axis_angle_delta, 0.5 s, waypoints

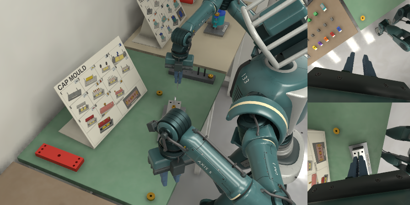R 397 -74 177, 0 0 -100, -97 -25 0, 4. L 220 479 301, 0 0 -100, -72 -70 0, 24. Base. Camera 61 967 1046, 29 -68 -68, -92 -40 1

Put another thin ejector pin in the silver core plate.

right position: -1.5 8.2 -3.8; rotation: 0.84 0.14 0.53 0.2; gripper: 0.0
left position: 0.0 0.0 0.0; rotation: -1.00 0.07 0.05 0.1
base: 0.0 0.0 0.0
